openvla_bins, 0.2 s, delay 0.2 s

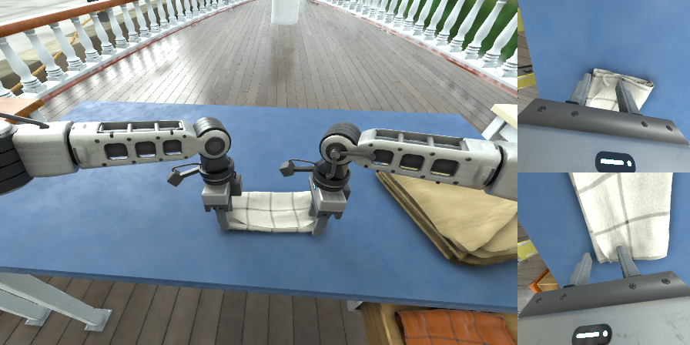R 132 113 515, -5 78 62, 3 -62 79, 46. L -77 102 525, 5 79 61, 4 -61 79, 46. Base. Head 2 45. Camera 1269, 0 -71 -71

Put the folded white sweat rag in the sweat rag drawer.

128 135 121 128 128 128 107 126 136 120 128 128 128 106 128 128 128 128 128
